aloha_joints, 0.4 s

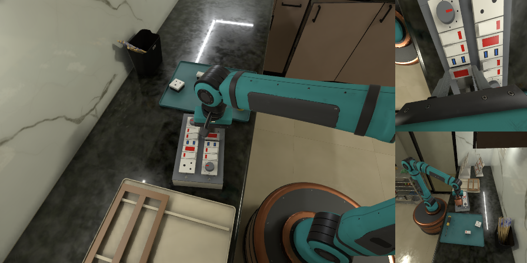R joints 30 -7 114 0 73 63, 504 -254 78, 0 0 -100, 100 -5 0, 49. Base. Camera 513 157 692, 6 -57 -82, -100 -6 -3
[0.520, -0.123, 1.991, 0.001, 1.276, 1.099, 0.44, 0.000, 0.000, 0.000]

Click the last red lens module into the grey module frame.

[0.519, -0.118, 2.010, 0.001, 1.253, 1.102, 0.35, 0.000, 0.000, 0.000]
